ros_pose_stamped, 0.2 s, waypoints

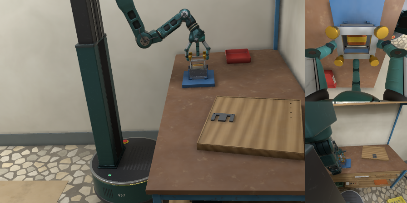R 471 87 137, 1 0 -100, -89 46 -1, 77, tips 0 -60 152, 54 31 153, -16 9 146. Base. Camera 622 -1857 774, -20 88 -42, 98 18 -10
pose: {position: {x: 0.4708, y: 0.0866, z: 0.1374}, orientation: {x: -0.520, y: 0.854, z: -0.001, w: 0.004}}
gripper: {position: 0.0770}
thumb: {thumb_x: 0.0000, thumb_y: -0.0601, thumb_z: 0.1524}
index: {index_x: 0.0535, index_y: 0.0309, index_z: 0.1527}
middle: {middle_x: -0.0160, middle_y: 0.0092, middle_z: 0.1459}
base: {forward: 0.0000, left: 0.0000, turn_left: 0.000}

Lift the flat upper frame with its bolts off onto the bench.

pose: {position: {x: 0.4700, y: 0.0765, z: 0.1654}, orientation: {x: -0.513, y: 0.859, z: -0.001, w: 0.004}}
gripper: {position: 0.0623}
thumb: {thumb_x: 0.0000, thumb_y: -0.0301, thumb_z: 0.1483}
index: {index_x: 0.0154, index_y: 0.0078, index_z: 0.1437}
middle: {middle_x: -0.0163, middle_y: 0.0088, middle_z: 0.1458}
base: {forward: 0.0002, left: 0.0000, turn_left: 0.000}
